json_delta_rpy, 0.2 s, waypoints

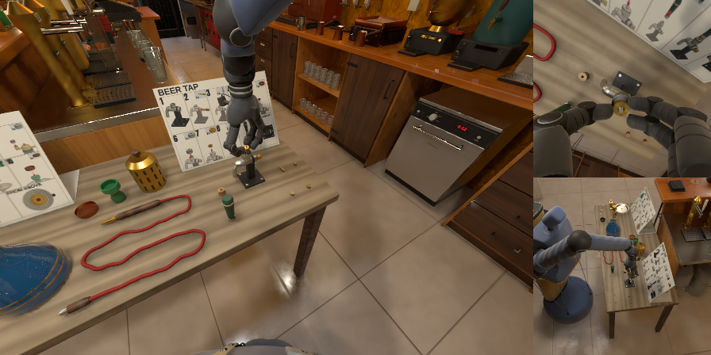R 664 86 142, 0 0 -100, 83 -56 0, 19, tips 0 -24 159, 15 17 160, -15 18 160. Head 2 45. Camera 137 1 540, 71 3 -71, 4 -100 0

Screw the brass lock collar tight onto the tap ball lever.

{"arm": {"position": {"x": -0.4, "y": 1.4, "z": -0.1}, "rotation": {"roll": 0.1, "pitch": 0.1, "yaw": 1.3}, "grip": 0.10, "thumb": {"thumb_x": 0.0, "thumb_y": -0.4, "thumb_z": 0.0}, "index": {"index_x": 0.0, "index_y": -5.1, "index_z": 0.0}, "middle": {"middle_x": 0.0, "middle_y": -5.1, "middle_z": 0.0}}}
